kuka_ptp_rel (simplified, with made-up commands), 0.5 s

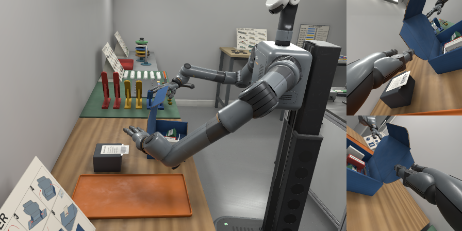R joints 3 49 1 99 106 -56 -66, 562 -294 132, 34 40 -85, 45 73 52, 47, tips 71 87 86, 34 144 95, 6 156 97, -22 148 93. L joints 56 76 -96 81 19 41 51, 597 279 117, 24 -41 -88, -46 75 -47, 47, tips 72 -87 86, 33 -143 96, 6 -157 97, -22 -148 93. Torso joints 704. Base. Camera 430 1306 693, 4 -93 -37, -100 -7 5

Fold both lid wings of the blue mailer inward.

R: PTP_REL {A1 8.91, A2 -0.35, A3 -3.10, A4 -10.70, A5 0.54, A6 -6.04, A7 -0.45}
L: PTP_REL {A1 0.07, A2 -0.04, A3 0.01, A4 0.03, A5 -0.03, A6 -0.11, A7 0.05}
